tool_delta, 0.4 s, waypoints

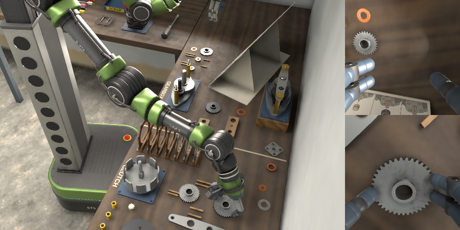R 161 1023 584, -1 100 1, -56 -1 83, 62, tips 0 -39 144, 12 40 146, -12 40 146. L 200 885 1493, 0 100 0, 50 0 87, 67, tips 0 43 145, 12 -42 147, -12 -42 147. Base. Camera 1863, -1 72 69, 100 1 0

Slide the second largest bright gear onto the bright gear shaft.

R500502491500500500479t500534490i500469493m500469493 L500500500500500500501t500501500i500500500m500500500 B500500500
